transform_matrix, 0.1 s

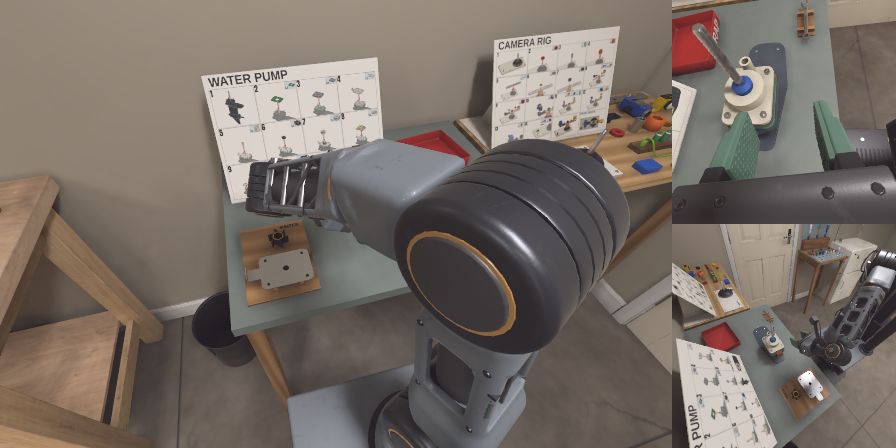R 395 -9 178, 12 -85 -51, -99 -14 0, 52. Base. Head -14 49. Camera 15 148 590, 64 -16 -75, -25 -97 0
matrix: 0.076 -0.990 0.121 0.395 -0.500 -0.142 -0.854 -0.009 0.863 0.004 -0.506 0.178; gripper: 0.052
base: 0.000 0.000 0.000
head: -0.249 0.848

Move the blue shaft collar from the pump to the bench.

matrix: 0.078 -0.989 0.124 0.426 -0.499 -0.146 -0.854 -0.036 0.863 0.005 -0.505 0.172
